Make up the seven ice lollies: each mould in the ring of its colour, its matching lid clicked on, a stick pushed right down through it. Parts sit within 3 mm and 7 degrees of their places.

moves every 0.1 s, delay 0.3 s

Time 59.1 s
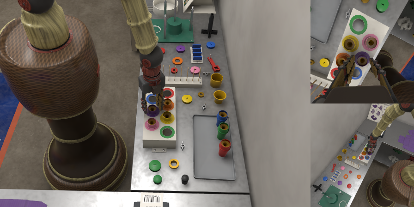C552 R494750439500600500410500457051e457585458

R555490483500499500500
R555492483500499500500
R555493484500499499500
R554494484500498499500
R554496484
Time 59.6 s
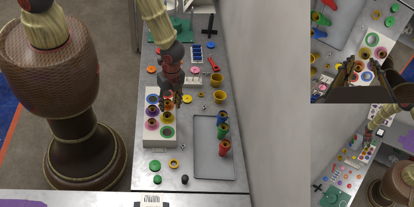C552 R511742433500600500411500455051e461585458

R554498484
R554500484499499499500
R553502484
R546506487
R535510490500499498500
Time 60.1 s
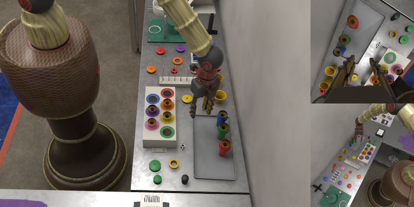C552 R543740423499600500412499453051e474598454

R520512495
R507510498
R500505501
hold
hold
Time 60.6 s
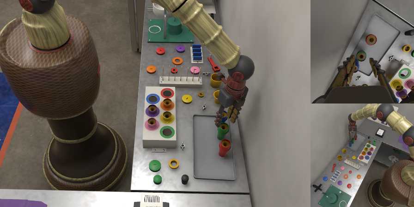C552 R564744416499600500412500452051e484615450

hold
R499503501
R499508501
R499512501
R499512501
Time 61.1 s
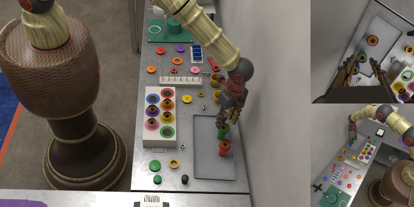C552 R565746416500600500412500452051e485616450

R499510501
R498508501500500500482
R498504501
R499501501
R499498501499500500500
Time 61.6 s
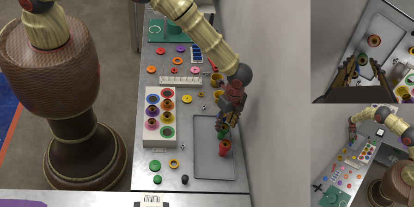C552 R565752416500600500412500452051e486621450

R499498501
hold
hold
hold
R499498501500500500495
